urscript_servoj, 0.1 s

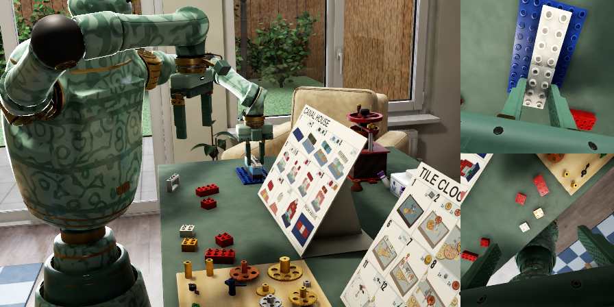R joints 131 32 -101 107 -99 107 -142, 450 -119 300, 0 0 -100, 0 -100 0, 110. L joints 80 85 -87 120 105 -89 6, 382 407 62, 0 0 -100, 84 54 0, 31. Torso joints 254. Base. Camera 986 -1122 560, -40 88 -27, 92 40 -4
servoj([2.2848, 0.5655, -1.7592, 1.8703, -1.7245, 1.8690, -2.4801]) # right
rq_move(0) # right
servoj([1.3922, 1.4799, -1.5255, 2.0981, 1.8300, -1.5576, 0.1081]) # left
rq_move(184) # left
set_torso([0.254])
set_base([0.000, 0.000, 0.0000])

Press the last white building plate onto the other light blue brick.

servoj([2.2844, 0.5632, -1.7594, 1.8677, -1.7245, 1.8693, -2.4807]) # right
servoj([1.3845, 1.4779, -1.5286, 2.0885, 1.8205, -1.5426, 0.0960]) # left
rq_move(254) # left
set_base([0.000, 0.000, 0.0002])
